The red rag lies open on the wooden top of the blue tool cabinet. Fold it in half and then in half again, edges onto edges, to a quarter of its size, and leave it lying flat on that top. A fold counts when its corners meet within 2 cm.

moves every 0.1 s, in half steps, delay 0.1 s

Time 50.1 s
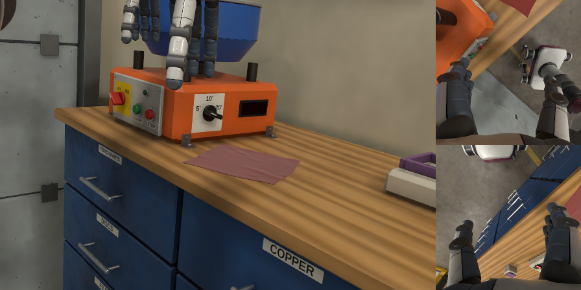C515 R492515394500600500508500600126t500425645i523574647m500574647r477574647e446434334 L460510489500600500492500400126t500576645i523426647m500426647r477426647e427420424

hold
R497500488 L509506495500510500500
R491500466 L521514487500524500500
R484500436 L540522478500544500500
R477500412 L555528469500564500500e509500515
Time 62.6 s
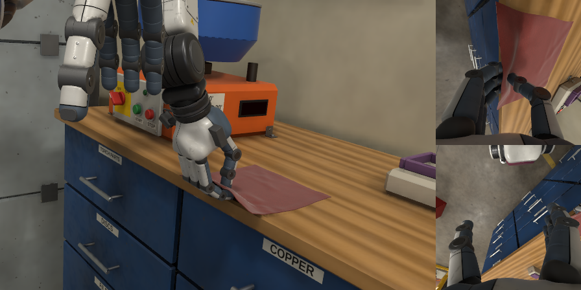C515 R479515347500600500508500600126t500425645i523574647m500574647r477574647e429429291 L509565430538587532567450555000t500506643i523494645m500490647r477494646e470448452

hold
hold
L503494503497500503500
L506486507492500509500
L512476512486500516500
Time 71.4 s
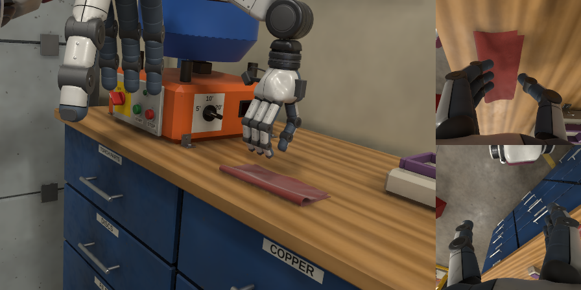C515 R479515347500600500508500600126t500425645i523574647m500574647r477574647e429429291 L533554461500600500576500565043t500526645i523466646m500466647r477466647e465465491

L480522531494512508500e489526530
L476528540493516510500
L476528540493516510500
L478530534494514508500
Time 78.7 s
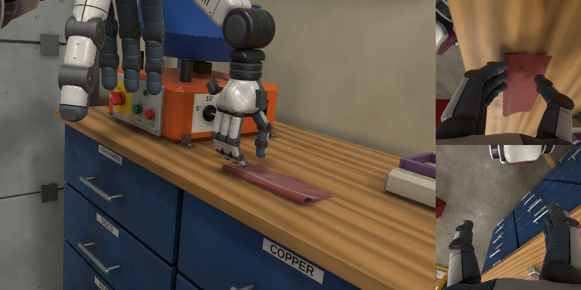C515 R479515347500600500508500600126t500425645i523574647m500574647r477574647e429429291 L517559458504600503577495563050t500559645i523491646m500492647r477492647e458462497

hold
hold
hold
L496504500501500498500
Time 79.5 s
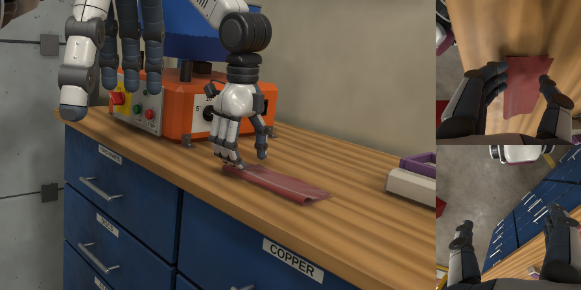C515 R479515347500600500508500600126t500425645i523574647m500574647r477574647e429429291 L516561459505600504577494563057t500566645i523491646m500492647r477492647e458462497

L505510509
L509508508
L511508509
L511506509
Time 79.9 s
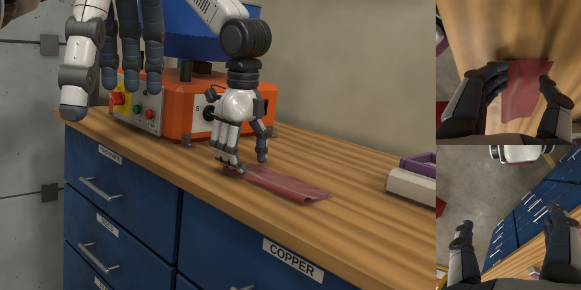C515 R479515347500600500508500600126t500425645i523574647m500574647r477574647e429429291 L517564460505600504577493563057t500566645i523491646m500492647r477492647e459464497

L511504509
L508502508
L507502505
hold
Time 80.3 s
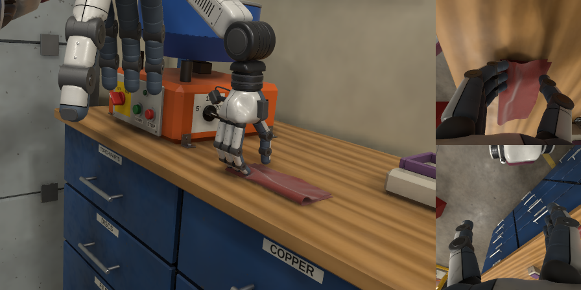C515 R479515347500600500508500600126t500425645i523574647m500574647r477574647e429429291 L519565462505600504577493563057t500566645i523491646m500492647r477492647e459465497

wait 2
L500500500t500483501
Lt500481502
Lt500481501
Lt500484499
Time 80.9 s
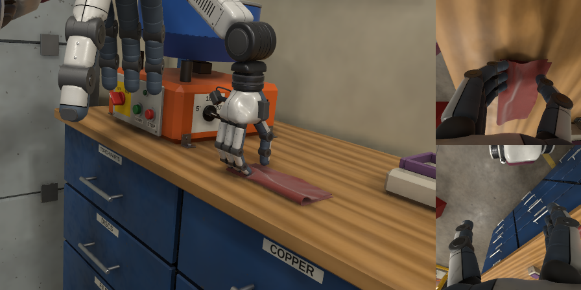C515 R479515347500600500508500600126t500425645i523574647m500574647r477574647e429429291 L519565462505600504577493563047t500557646i523491646m500492647r477492647e459465497

Lt500488498
hold
hold
hold
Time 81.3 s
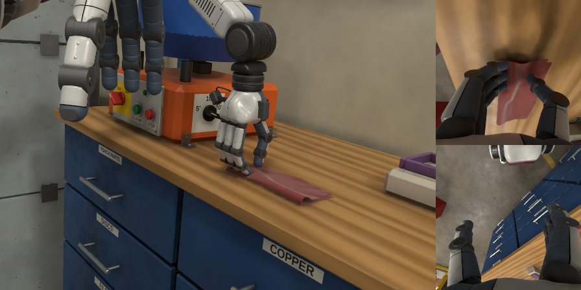C515 R479515347500600500508500600126t500425645i523574647m500574647r477574647e429429291 L519565462505600504577493563031t500540645i523491646m500492647r477492647e459465497

hold
L500502500
L500504500499500502500
L502504501496500505500
L502504501495500507500
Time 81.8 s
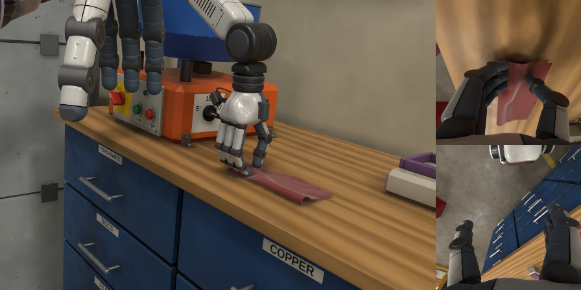C515 R479515347500600500508500600126t500425645i523574647m500574647r477574647e429429291 L519565462504600503577495564030t500540645i523491646m500492647r477492647e460466497

L502506501496500505500
L500506500497500503500
hold
Lr500499500
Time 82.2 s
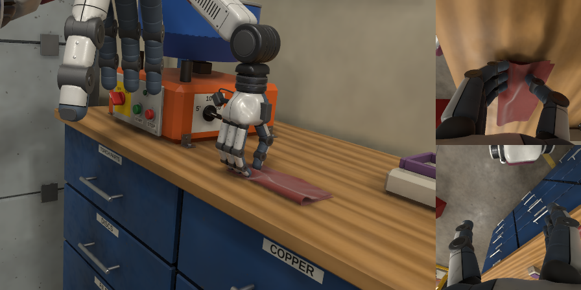C515 R479515347500600500508500600126t500425645i523574647m500574647r477574647e429429291 L519566462501600501577499563030t500540645i523492646m500492647r477493647e460467497

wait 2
L499504502499500502500
hold
L501504503499500502500
L501504503498500504500
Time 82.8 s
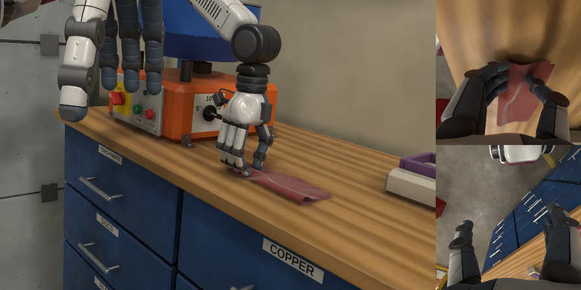C515 R479515346500600500508500600126t500425645i523574647m500574647r477574647e429429291 L519566462500600500577500563029t500540645i523492646m500493647r477493646e460467498

hold
L500504500
hold
hold
Lt500516500
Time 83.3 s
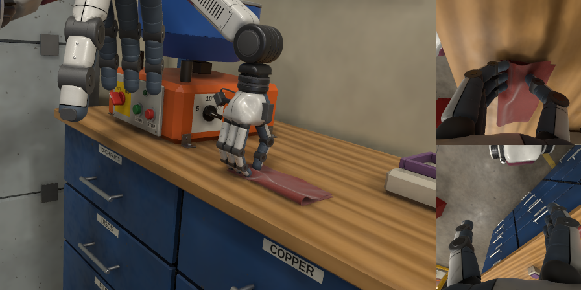C515 R479515347500600500508500600126t500425645i523574647m500574647r477574647e429429291 L519566462499600499577501563029t500539645i523492646m500492647r477493646e461468497

hold
Lt500515500
Lt500512500
Lt500510500m500499500
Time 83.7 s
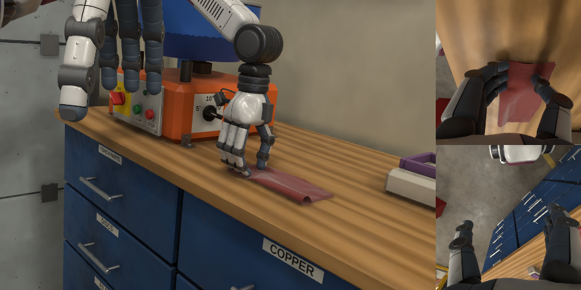C515 R479515347500600500508500600126t500425645i523574647m500574647r477574647e429429291 L519566462499600499577501563041t500552645i523492646m500493646r477493646e461468497

hold
hold
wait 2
L499502502497500501500
L501500503496500505500
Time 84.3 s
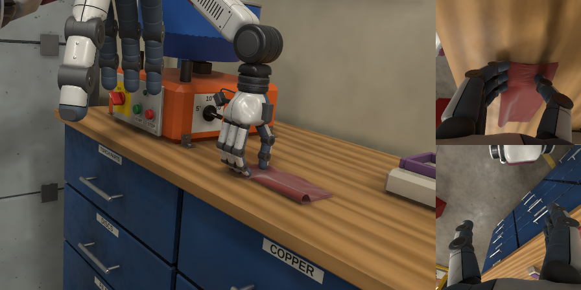C515 R479515346500600500508500600126t500425645i523574647m500574647r477574647e429429291 L519566462499600500577501563047t500558646i523493646m500492646r477493646e461468497

L501496503494498508500
L504492502492498509500
L504486500492500508500
L508478501t500501500
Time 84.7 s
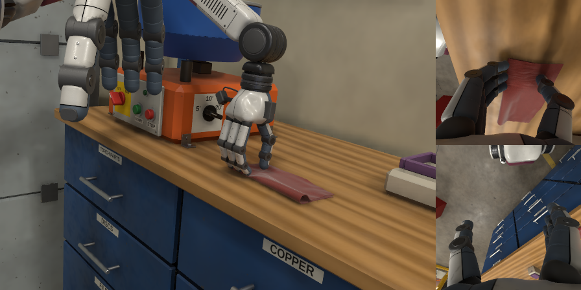C515 R479515346500600500508500600126t500425645i523574647m500574647r477574647e429429291 L519565462494600495577507564051t500561645i523492646m500492646r477492647e461469498

L514474497503500497500
L523472493505500493500
L531472483506500492500
L537474479508500492500
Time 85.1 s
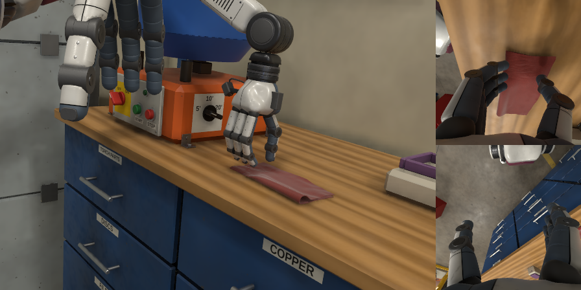C515 R479515346500600500508500600126t500425645i523574647m500574647r477574647e429429291 L523559462496600496577506564051t500561645i523492646m500492646r477492647e462466495

L535480480507500494500
L524486484504500495500e512498483
L512492492
L504498500
